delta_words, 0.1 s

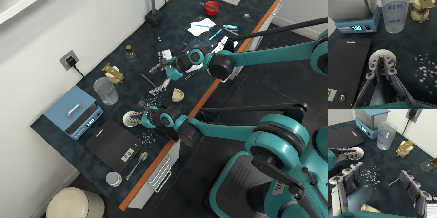R -86 762 534, -76 65 -2, -3 0 100, 102. L -182 852 393, -71 64 28, 36 0 93, 9. Camera 887, -4 89 46, 100 4 0

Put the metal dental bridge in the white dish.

R right 0 L down 4 away 1 tipaway 0 close 1
